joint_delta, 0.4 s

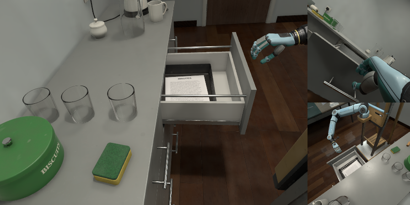R joints 47 97 67 90 -13 42 -103, 780 86 784, -1 55 -83, -1 83 55, 30, tips 14 24 125, 21 69 125, 4 69 125, -12 70 122, -28 72 109. Torso joints 654. Camera -83 382 1299, 74 15 -66, 12 -99 -10

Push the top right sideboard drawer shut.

R481603503443528513413501t500500500i500501500l500500500
